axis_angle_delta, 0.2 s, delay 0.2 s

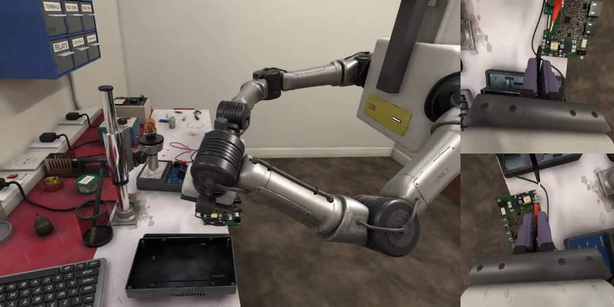R 623 172 82, 30 68 -67, 95 -23 20, 7. L 654 280 83, 11 -51 -86, -97 15 -21, 7. Base. Camera 671 746 438, -13 -88 -45, -99 12 5

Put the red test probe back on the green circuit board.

right position: 0.0 1.5 -2.3; rotation: 0.44 0.70 -0.57 13.2; gripper: 0.0
left position: 0.4 -1.1 -2.1; rotation: -0.07 0.67 0.74 15.6; gripper: 0.0
